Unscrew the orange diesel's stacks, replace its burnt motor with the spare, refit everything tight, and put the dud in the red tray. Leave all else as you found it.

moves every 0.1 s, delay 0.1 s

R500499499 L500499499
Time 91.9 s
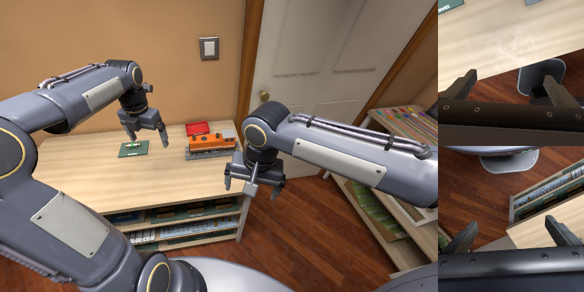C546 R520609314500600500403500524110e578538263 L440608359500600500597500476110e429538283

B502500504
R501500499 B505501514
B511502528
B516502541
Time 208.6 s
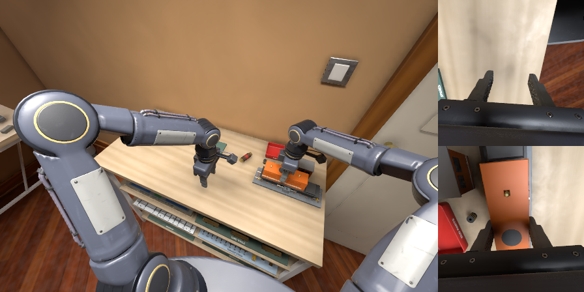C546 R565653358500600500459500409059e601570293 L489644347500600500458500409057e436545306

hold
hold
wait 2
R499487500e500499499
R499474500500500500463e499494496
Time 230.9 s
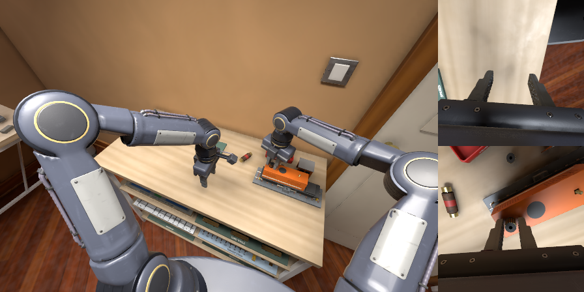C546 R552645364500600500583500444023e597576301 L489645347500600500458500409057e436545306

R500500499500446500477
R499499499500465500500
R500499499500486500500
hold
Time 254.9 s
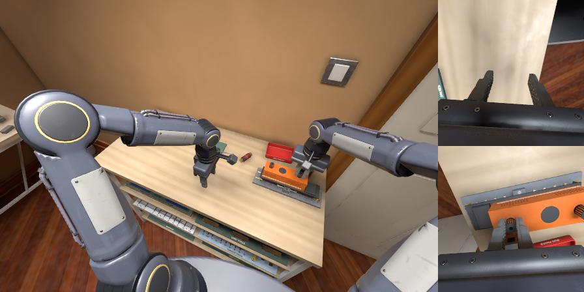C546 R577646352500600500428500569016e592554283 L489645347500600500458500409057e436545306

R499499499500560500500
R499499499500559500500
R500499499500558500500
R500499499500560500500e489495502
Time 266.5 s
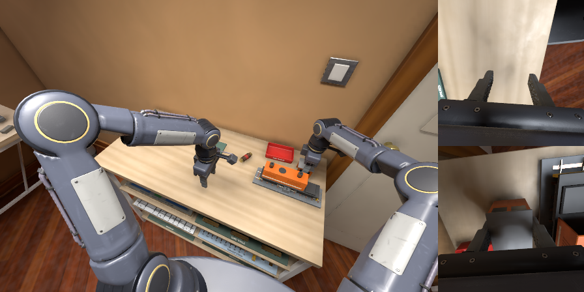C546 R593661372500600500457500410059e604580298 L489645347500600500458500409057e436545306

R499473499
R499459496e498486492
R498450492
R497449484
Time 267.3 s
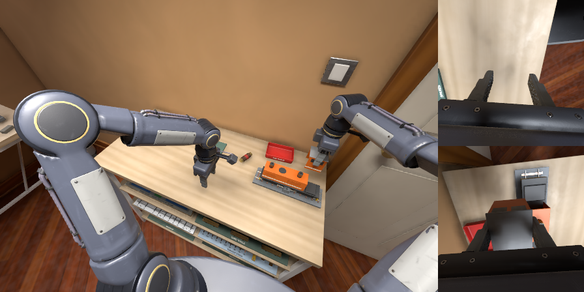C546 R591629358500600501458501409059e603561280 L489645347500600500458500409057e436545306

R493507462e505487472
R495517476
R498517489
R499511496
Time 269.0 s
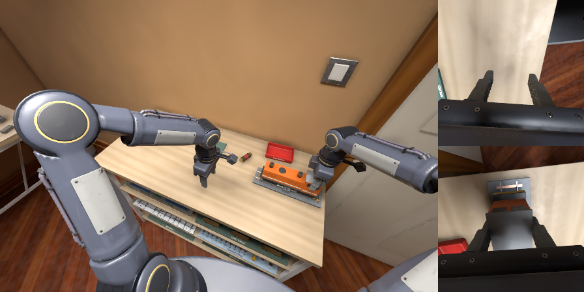C546 R589649347500600500458500409059e607562277 L489645347500600500458500409057e436545306

hold
hold
hold
hold
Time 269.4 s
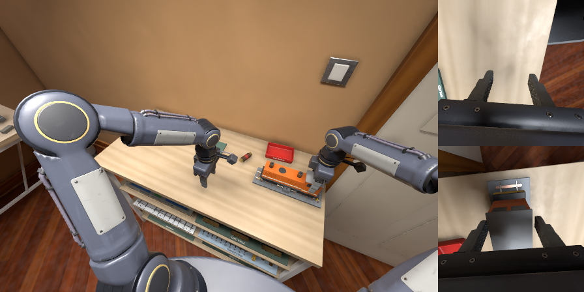C546 R589649347500600500458500409076e607562276 L489645347500600500458500409057e436545306

hold
R500487500
R499475500500499500461
R498468501
R494471504501497500500
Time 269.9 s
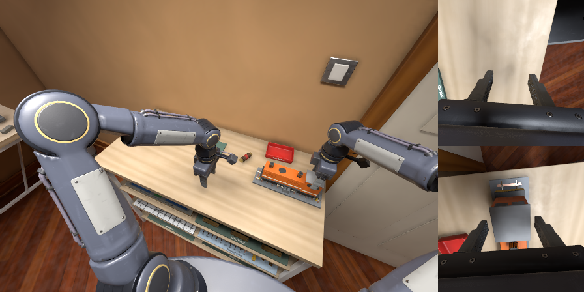C546 R589641347500600500459500409076e606559275 L489645347500600500458500409057e436545306

R482477514500493500500
R469485524500488500500e492510527
R460492532500483500500
R457497534500480500500
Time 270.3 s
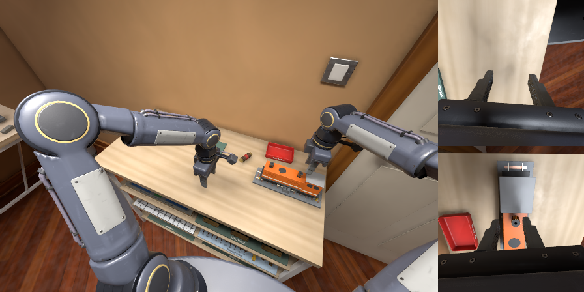C546 R578634357500600500474500403037e602562283 L489645347500600500458500409057e436545306

R455501535500478500500
R455504535501477500500
R456507535501476500500
R457510534501475500500
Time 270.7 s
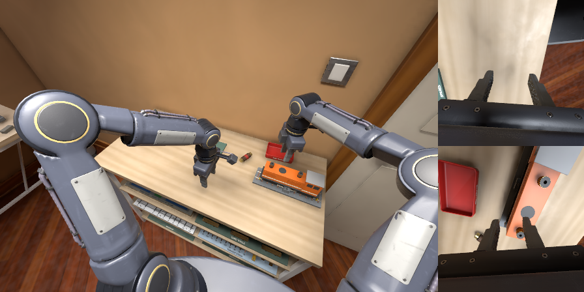C546 R559636372500600500508500400037e591570301 L489645347500600500458500409057e436545306

R458514534501475500500
R458518534501476500500
R460523532500477500500e458535533
R464529529501478500500e459536529
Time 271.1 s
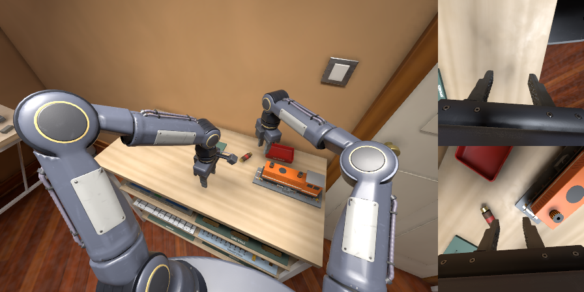C546 R541643386500600499542499409037e575582315 L489645347500600500458500409057e436545306

R471535523501481500500e465535521
R479537517501485500500
R488531510501490500500
R496522504501494500500
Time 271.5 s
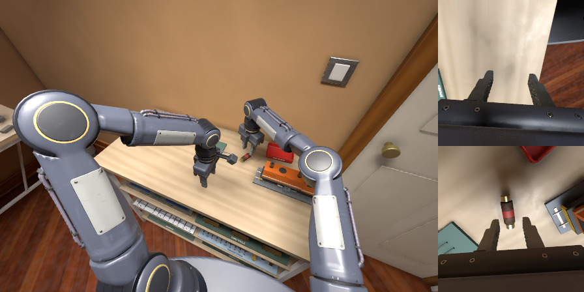C546 R531658394500600499562499421037e563595322 L489645347500600500458500409057e436545306

R500511500501497500500
R501504499
hold
R500499499
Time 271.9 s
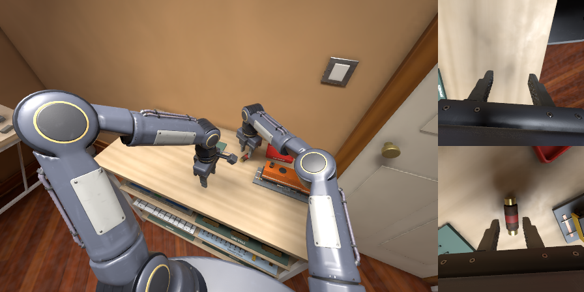C546 R531661394500600500564500423037e563596322 L489644347500600500458500409057e436545306

R500500499
R500507499
R501514498
R501516498
R501513499
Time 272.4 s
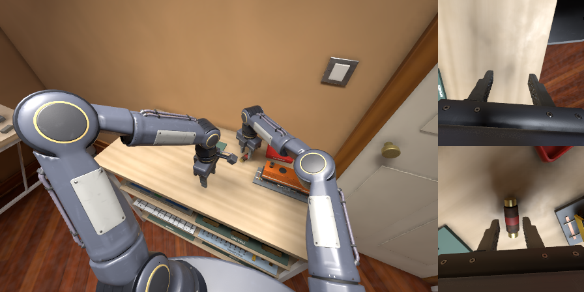C546 R531665394500600500564500423037e563598323 L489645347500600500458500409057e436545306

R500507499
hold
hold
R500499499500500500463
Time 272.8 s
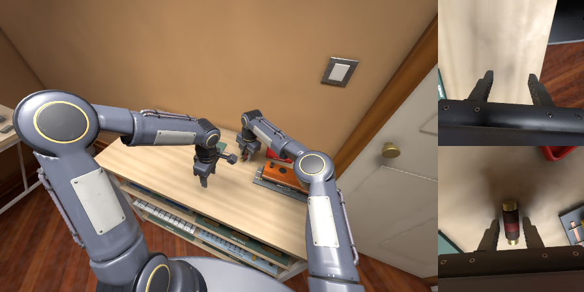C546 R531668394500600500564500423037e563599323 L489644347500600500458500409057e436545306

hold
hold
hold
hold
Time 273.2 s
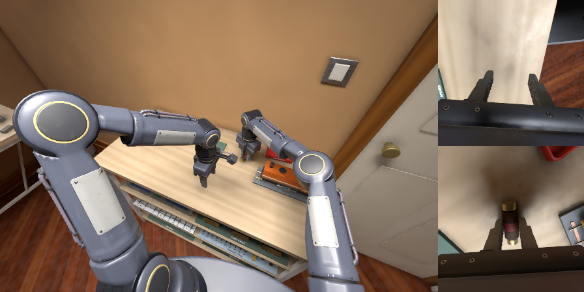C546 R531668394500600500564500423024e563599323 L489644347500600500458500409057e436545306

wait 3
R501490499500501500500
R505481499501504501500
R518476502502513501500
R533477505503522502500
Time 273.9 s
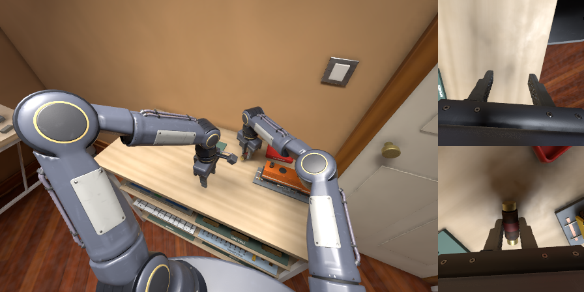C546 R534662395499600501557501418024e565596322 L489644347500600500458500409057e436545306

R544481507504530502500
R549486508505535502500e529493491
R551491508506538501500
R551494509506538501500
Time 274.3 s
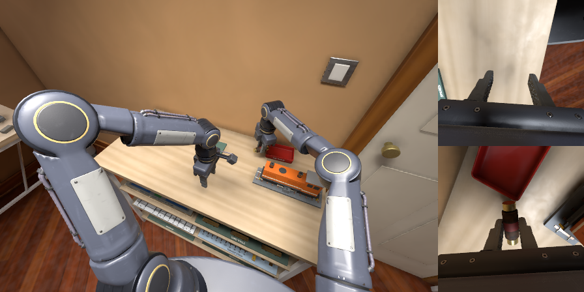C546 R554657398499600509511509401024e577592318 L489645347500600500458500409057e436545306

R549496508505534500500
R544498506504528499500
R533500504503519499500
R521502503502511499500
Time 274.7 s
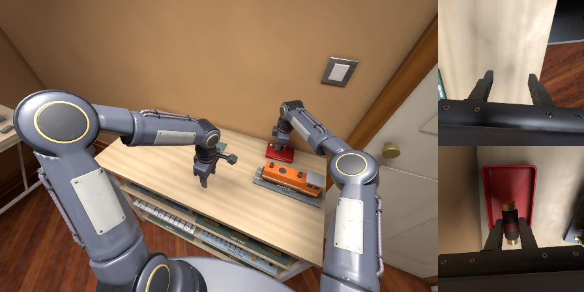C546 R572656402504599514471515406024e582591316 L489645347500600500458500409057e436545306

R510502501501505499500
hold
hold
hold
R499510498500499500500
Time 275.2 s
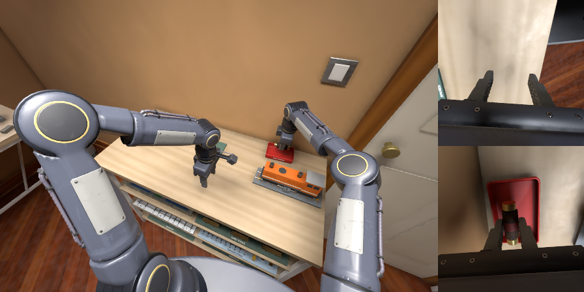C546 R575657402506599515466516407024e583592316 L489645347500600500458500409057e436545306

R499521497
R499525497500499501500
R499521498500499501510
R499511499
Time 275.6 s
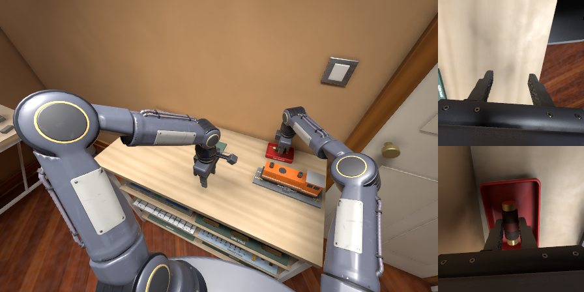C546 R574665402505599515468515407024e584595317 L489645347500600500458500409057e436545306

R500503499
hold
hold
hold
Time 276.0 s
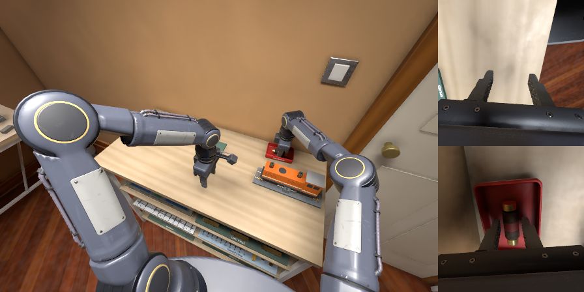C546 R574667402505599515468515407034e584596317 L489645347500600500458500409057e436545306

R500487499500500500540
R500473498500500500540e500493498
R498459492498500501532
R498453484495500501500
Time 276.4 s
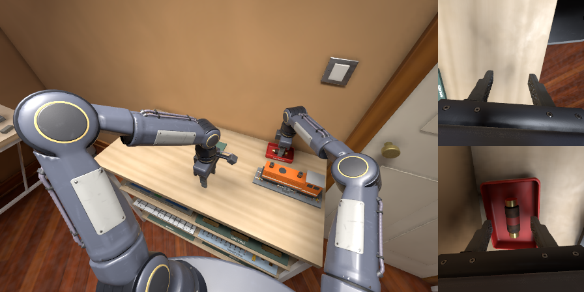C546 R574658401504599513468514406077e584592315 L489645347500600500458500409057e436545306

R497450478493500502500
R496450475492500503500
R496457475493500502500
R496464477495500502500
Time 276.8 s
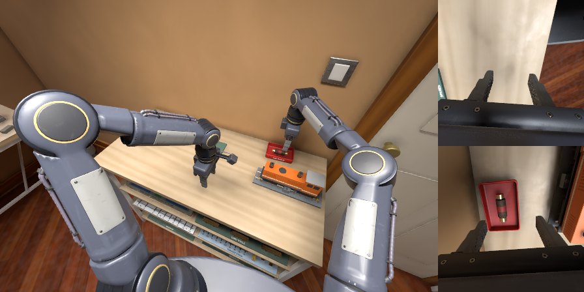C546 R573638391501600504467504406080e584581312 L489645347500600500458500409057e436545306

R497475481497500501500
R499486487498500501500
R499494493
R500498497499500500500
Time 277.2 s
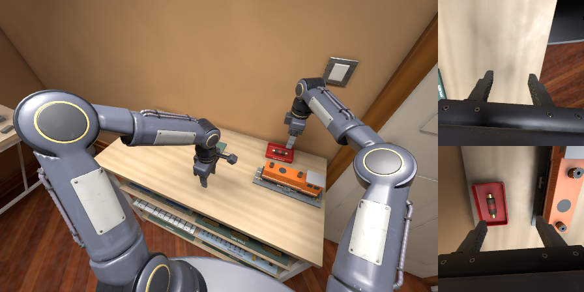C546 R572630386500600500468500405080e586577308 L489645347500600500458500409057e436545306

hold
hold
hold
hold
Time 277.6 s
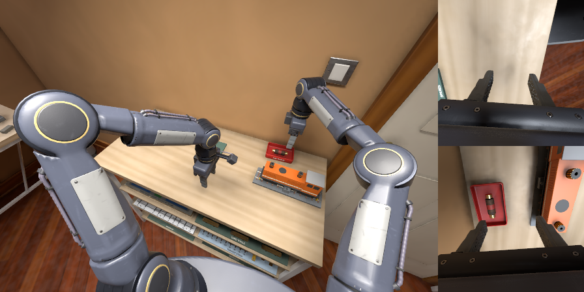C546 R572631386500600500467500405080e585577309 L489645347500600500458500409057e436545306

hold
hold
hold
hold
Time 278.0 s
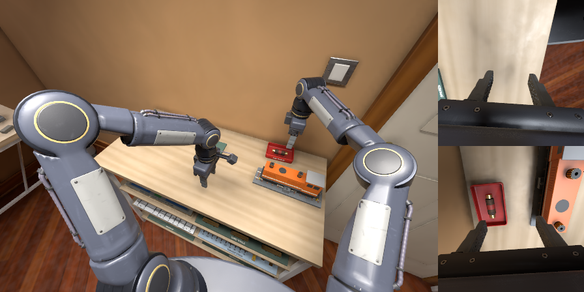C546 R572631386500600500467500405080e585577309 L489645347500600500458500409057e436545306

hold
hold
hold
hold
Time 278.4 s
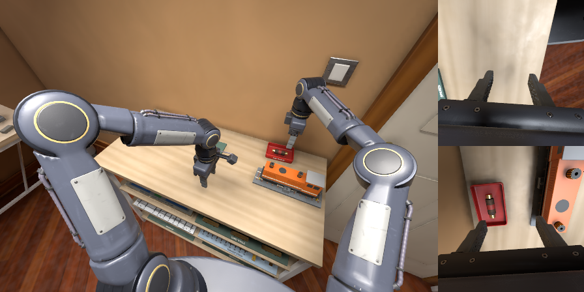C546 R572631386500600500467500405080e585577309 L489645347500600500458500409057e436545306

done
